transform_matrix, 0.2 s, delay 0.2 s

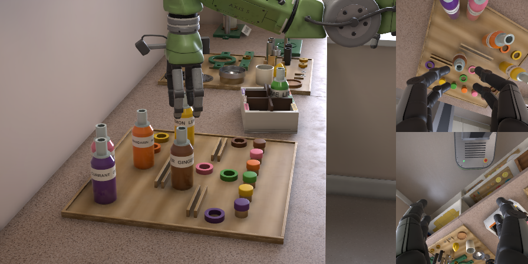R 356 -155 219, 0 0 -100, 0 100 0, 126, tips 18 -74 147, 18 74 147, -18 74 147, -18 -74 147. L 385 485 183, 0 -1 -100, 87 -50 0, 45, tips 19 31 147, 18 -30 146, -18 -30 147, -18 30 146. Base. Camera -438 1155 591, 70 -60 -40, -65 -76 0
right matrix: -1.000 0.000 -0.001 0.356 0.000 1.000 0.000 -0.155 0.001 0.000 -1.000 0.219; gripper: 0.126; thumb: 0.018 -0.074 0.147; index: 0.018 0.074 0.147; middle: -0.018 0.074 0.147; ring: -0.018 -0.074 0.147
left matrix: 0.501 0.866 -0.001 0.385 0.866 -0.501 -0.005 0.485 -0.005 0.002 -1.000 0.183; gripper: 0.045; thumb: 0.019 0.031 0.147; index: 0.018 -0.030 0.146; middle: -0.018 -0.030 0.147; ring: -0.018 0.030 0.146
base: 0.000 0.000 0.000

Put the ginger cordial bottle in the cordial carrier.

right matrix: -1.000 0.000 0.000 0.356 0.000 1.000 0.000 -0.155 0.000 0.000 -1.000 0.219
left matrix: 0.501 0.866 0.000 0.382 0.866 -0.501 0.005 0.496 0.004 -0.003 -1.000 0.161; ring: -0.018 0.031 0.146
